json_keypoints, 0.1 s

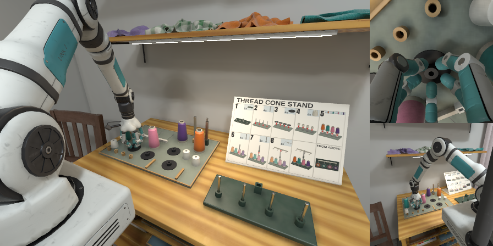R 549 290 34, 0 0 -100, 100 0 0, 29, tips 0 -21 147, 22 -7 147, 13 19 147, -13 19 147, -23 -7 146. Base. Camera 11 -301 490, 80 43 -42, 46 -89 -3
{"arm": {"points": [549.2, 290.1, 153.7, 524.4, 289.7, 33.8, 573.5, 289.6, 33.7], "thumb": [0.0, -21.4, 146.7], "index": [22.3, -7.1, 146.6], "middle": [13.4, 18.7, 146.6], "ring": [-13.4, 18.9, 146.5], "little": [-22.7, -7.4, 146.3]}, "base": [0.0, 0.0, 0.000]}

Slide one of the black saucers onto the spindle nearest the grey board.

{"arm": {"points": [548.9, 290.3, 146.5, 529.0, 290.1, 26.5, 569.0, 290.1, 26.6], "thumb": [0.0, -16.4, 146.7], "index": [17.3, -6.1, 146.6], "middle": [10.4, 14.7, 146.6], "ring": [-10.4, 14.9, 146.5], "little": [-18.7, -6.4, 146.3]}, "base": [-0.1, -0.1, 0.000]}
